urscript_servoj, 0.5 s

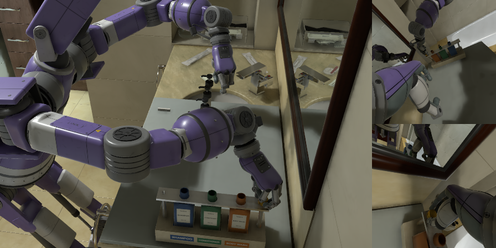R joints 122 23 -102 72 60 -83 95, 667 -156 178, 0 0 -100, 74 -67 0, 18, tips 15 29 124, 24 62 126, 6 62 125, -10 42 56. L joints 130 60 -92 95 118 -68 -37, 519 204 277, 0 1 -100, -35 94 1, 32, tips 16 -15 109, 16 -79 109, 6 -44 74, -10 -40 66. Torso joints 411. Base. Camera 570 -843 921, -12 79 -60, 99 15 0
servoj([2.1367, 0.4078, -1.7807, 1.2632, 1.0444, -1.4544, 1.6610]) # right
rq_move(207) # right
set_thumb([0.015, 0.029, 0.124]) # right
set_index([0.024, 0.062, 0.126]) # right
set_middle([0.006, 0.062, 0.125]) # right
set_ring([-0.010, 0.042, 0.056]) # right
servoj([2.2647, 1.0409, -1.6068, 1.6508, 2.0627, -1.1836, -0.6500]) # left
rq_move(170) # left
set_thumb([0.016, -0.015, 0.109]) # left
set_index([0.016, -0.079, 0.109]) # left
set_middle([0.006, -0.044, 0.074]) # left
set_ring([-0.010, -0.040, 0.066]) # left
set_torso([0.411])
set_base([0.000, 0.000, 0.0000])

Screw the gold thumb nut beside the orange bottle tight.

servoj([2.1165, 0.2853, -1.7667, 1.0775, 1.0786, -1.6144, 1.8392]) # right
rq_move(245) # right
set_thumb([0.017, 0.042, 0.120]) # right
set_index([0.022, 0.054, 0.124]) # right
set_middle([0.006, 0.056, 0.123]) # right
servoj([2.2637, 1.0415, -1.6068, 1.6515, 2.0630, -1.1826, -0.6504]) # left
set_index([0.015, -0.079, 0.109]) # left
set_ring([-0.010, -0.040, 0.065]) # left
